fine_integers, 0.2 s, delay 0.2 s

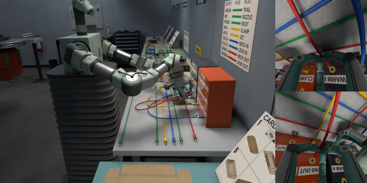R 646 -137 96, 35 24 -90, 11 95 29, 4, tips 0 -15 134, 5 3 131, -5 8 131. L 643 -45 29, 35 -24 -91, -5 96 -27, 3, tips 0 15 134, 2 -3 132, -7 -7 132. Camera 464 -1283 553, -8 93 -35, 100 7 -5
64636,-13690,9604,2322,27620,3901,396,0,-1451,13376,527,348,13107,-472,780,13142,64276,-4548,2867,-1417,27675,-3710,309,0,1461,13364,225,-304,13209,-726,-723,13223

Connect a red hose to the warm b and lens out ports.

66519,-13765,9616,2332,27620,3899,0,0,64,12268,-874,-544,11801,827,-513,11834,66277,-4308,2848,-1431,27670,-3711,41,0,-57,12259,-1379,801,11696,774,380,11812
